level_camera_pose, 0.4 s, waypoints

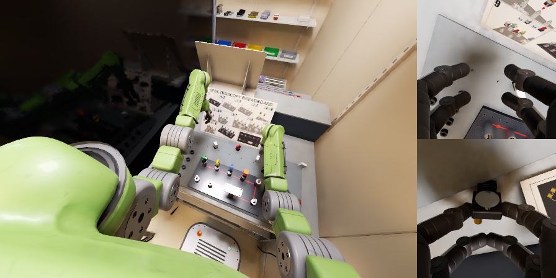R 376 712 478, 33 90 30, -68 1 73, 26, tips 18 -20 146, 18 22 146, -18 5 141, -18 -5 141. L -41 589 590, 0 100 0, 100 0 3, 37, tips 18 27 146, 18 -26 146, -18 -26 146, -18 26 146. Base. Camera 760, 0 80 61, 100 0 0
R594678370533590530432501573026t500500500i500500500m500500500r500500500 L490647398500600500600500503037t500500500i500500500m500500500r500500500 B500500500

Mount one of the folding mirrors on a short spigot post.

R596673369533590530432501573011t500521491i500469487m500487494r500513494 Lr500499500
